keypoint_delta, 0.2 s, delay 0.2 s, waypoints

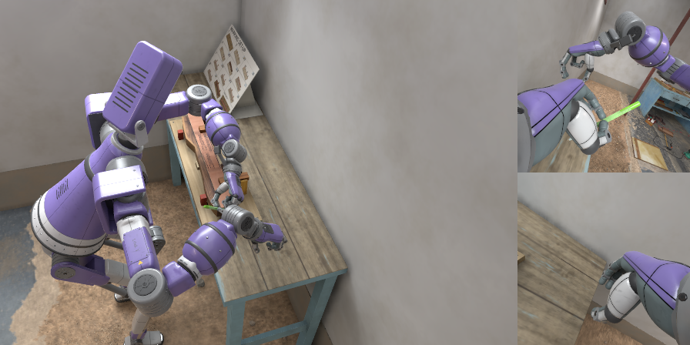R 107 1134 781, 0 100 0, 95 -1 32, 44, tips 15 17 124, 24 76 125, 6 76 125, -10 40 66. L -57 1117 901, -58 54 -61, -68 9 73, 0, tips 17 -36 107, 19 -54 108, 7 -45 63, -10 -44 56. Base. Camera 2107, 5 72 70, 100 -7 0

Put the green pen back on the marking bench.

R501500500504501502495501500t500500500i500500500m500500500r500500498 L499500501502500498502500498t502481487i504518487m500500501r500501501 B509435500
